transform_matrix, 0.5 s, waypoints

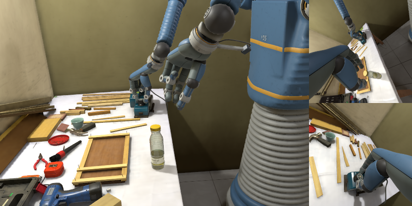R 779 -147 98, 0 0 -100, 75 -66 0, 14, tips 27 46 197, 28 103 200, 11 69 113, -19 65 100. L 683 476 297, 38 7 -92, -17 98 0, 51, tips 27 -36 198, 41 -113 200, 11 -113 200, -18 -65 107. Camera 847 1406 632, -9 -94 -34, -99 11 -7
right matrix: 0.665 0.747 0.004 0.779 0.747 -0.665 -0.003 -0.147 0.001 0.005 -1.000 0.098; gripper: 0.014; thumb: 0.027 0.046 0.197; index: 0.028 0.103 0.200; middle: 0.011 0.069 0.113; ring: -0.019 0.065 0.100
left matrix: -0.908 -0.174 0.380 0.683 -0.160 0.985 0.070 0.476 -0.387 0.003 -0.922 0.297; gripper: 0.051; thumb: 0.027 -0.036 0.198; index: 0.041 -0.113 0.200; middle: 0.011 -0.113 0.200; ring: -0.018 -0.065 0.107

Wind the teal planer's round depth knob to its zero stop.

right matrix: 0.180 0.984 -0.002 0.781 0.984 -0.180 -0.001 -0.147 -0.001 -0.002 -1.000 0.099; gripper: 0.000; thumb: 0.027 0.057 0.195; index: 0.030 0.092 0.197; middle: 0.011 0.070 0.103; ring: -0.019 0.067 0.092
left matrix: -0.908 -0.175 0.380 0.683 -0.160 0.985 0.071 0.476 -0.387 0.004 -0.922 0.297; thumb: 0.027 -0.037 0.198
